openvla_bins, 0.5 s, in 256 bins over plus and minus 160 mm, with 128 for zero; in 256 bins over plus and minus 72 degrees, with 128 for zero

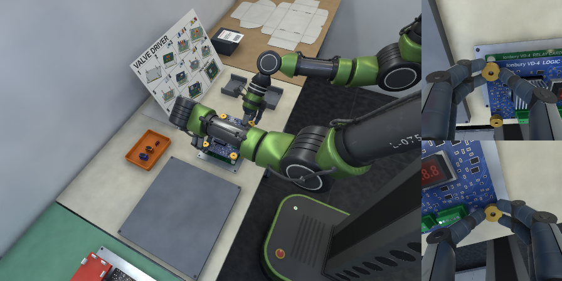R 151 -66 925, 7 58 81, 64 -65 41, 13, tips 0 -16 145, 12 14 146, -12 15 146. L -17 11 880, 3 59 81, 62 -65 44, 14, tips 0 16 145, 12 -16 146, -12 -13 146. Base. Camera 766, -5 -58 -81

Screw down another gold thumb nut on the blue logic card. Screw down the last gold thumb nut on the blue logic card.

127 127 128 131 165 180 1 128 127 128 128 128 128 128 128 128 128 128 128 132 166 180 0 128 128 128 128 128 128 128 128 128 128 128 128
